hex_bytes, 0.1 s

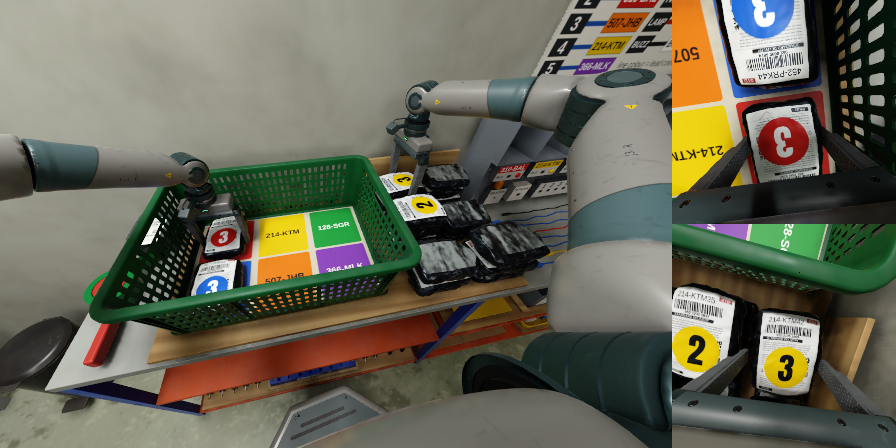R 228 451 643, 0 100 0, -29 0 96, 128. L -349 551 457, 0 100 0, -98 0 -20, 116. Base. Head -18 46. Camera 595, 0 72 69, 100 0 0

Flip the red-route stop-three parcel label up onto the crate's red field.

7FF8008488008008000048008008008008008002B7800800800800800
